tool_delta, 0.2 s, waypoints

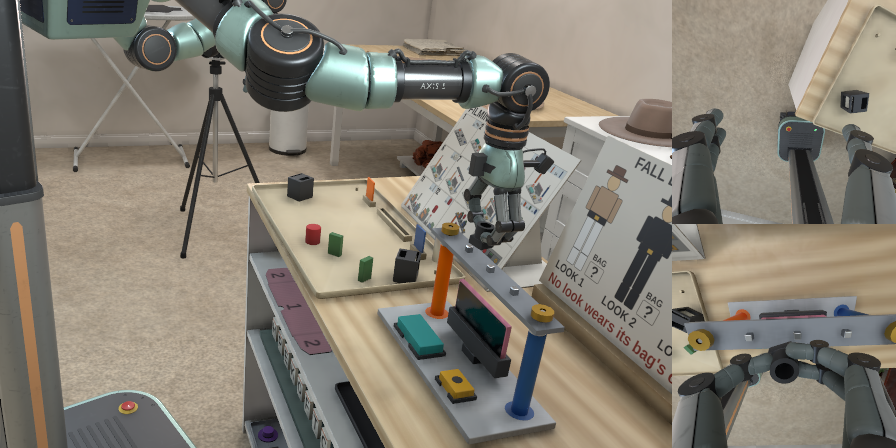R 260 424 936, -1 100 1, 32 1 -95, 15, tips 0 -18 129, 12 10 129, -12 17 131. L -147 426 1719, 0 100 0, 61 0 -79, 126, tips 0 75 145, 12 -74 147, -12 -74 147. Base. Camera 643, 3 41 91, 100 -8 0

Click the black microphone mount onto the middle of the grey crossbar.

R508519511499499501485t500521485i500490495m500478486 L500500500 B500500500
